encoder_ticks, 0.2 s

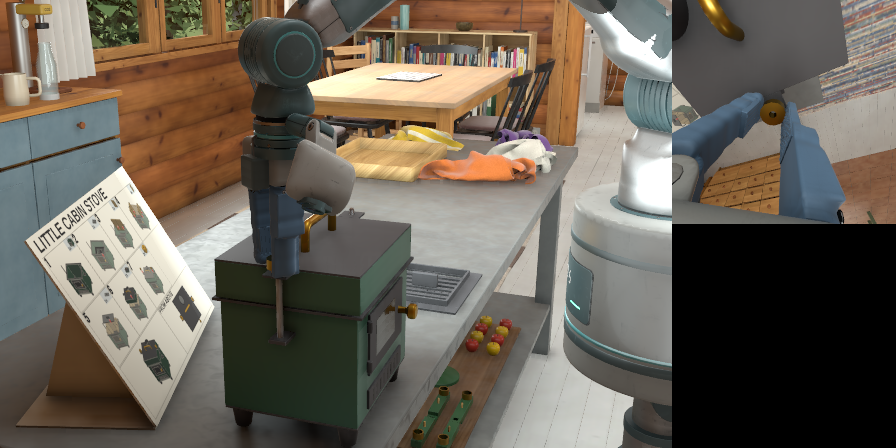R joints -32 46 76 0 58 -3, 594 352 255, 0 1 -100, -57 82 0, 27. Torso joints 241. Base. Camera 480 1291 590, 5 -96 -29, -100 -5 0
1686,2566,2911,2051,2707,2016,27,241,0,0,2048

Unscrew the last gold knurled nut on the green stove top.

1688,2554,2933,2047,2700,1675,0,241,0,0,2048
